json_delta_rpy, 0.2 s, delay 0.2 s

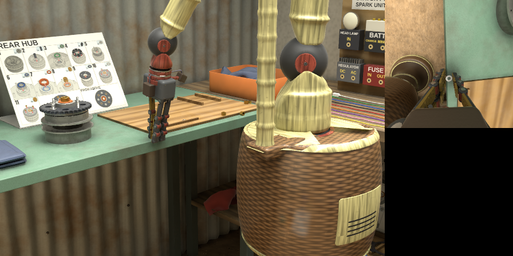R 334 294 858, 17 2 -99, 98 13 17, 18. Base. Camera -975 1071 1306, 79 -55 -27, -57 -82 -1

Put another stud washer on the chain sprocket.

{"arm": {"position": {"x": 0.0, "y": -0.1, "z": 1.7}, "grip": 0.13}}
